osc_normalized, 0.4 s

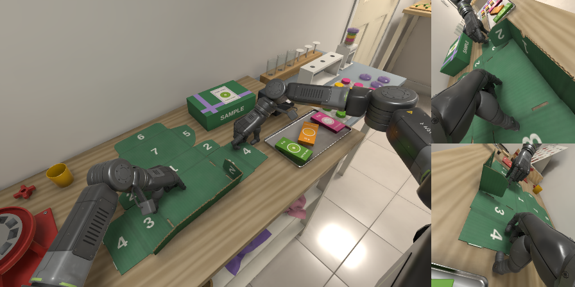R 558 -245 1, 2 14 -99, 16 98 14, 29, tips 16 16 107, 16 77 108, 6 44 74, -10 40 66, -22 39 60. L 547 70 15, 4 0 -100, -9 100 -1, 64, tips 17 8 124, 14 -98 126, 6 -44 71, -10 -40 63, -21 -39 57. Base. Camera 167 178 585, 57 -43 -70, -63 -77 -4

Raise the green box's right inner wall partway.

[-0.002, 0.070, -0.005, 0.000, 0.000, 0.000, 0.39, 0.000, 0.000, 0.000, 0.000, 0.000, 0.000, 0.000, 0.000, 0.000, 0.000, 0.000, 0.000, 0.000, 0.000, 0.000, 0.000, 0.000, 0.000, 0.000, 0.000, 0.000, -0.02, -0.002, 0.007, -0.001, -0.002, -0.011, 0.000, 0.000, 0.000, -0.024, 0.001, 0.001, -0.018, -0.004, -0.004, -0.016, -0.001, 0.000, -0.002]
